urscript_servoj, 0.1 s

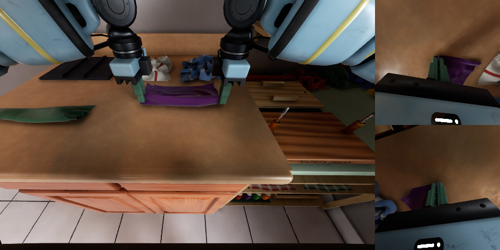R joints 139 25 -85 88 103 -101 -24, 545 -105 927, -2 0 -100, -100 2 2, 4. L joints 140 29 -86 89 102 -102 -31, 552 140 928, -1 2 -100, 100 -5 -1, 3. Torso joints 261. Base. Head 0 49. Camera 236 0 1158, 66 0 -75, 0 -100 0
servoj([2.4268, 0.4341, -1.4823, 1.5316, 1.7976, -1.7676, -0.4170]) # right
rq_move(247) # right
servoj([2.4363, 0.5007, -1.4973, 1.5463, 1.7775, -1.7875, -0.5435]) # left
rq_move(248) # left
set_torso([0.261])
set_base([0.000, 0.000, 0.0000])
set_head([0.0006, 0.8485])

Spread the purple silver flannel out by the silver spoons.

servoj([2.4626, 0.4020, -1.4855, 1.4517, 1.8509, -1.8170, -0.4461]) # right
rq_move(243) # right
servoj([2.4822, 0.4690, -1.5161, 1.4657, 1.8393, -1.8274, -0.5814]) # left
rq_move(244) # left
set_torso([0.262])
set_head([0.0027, 0.8480])
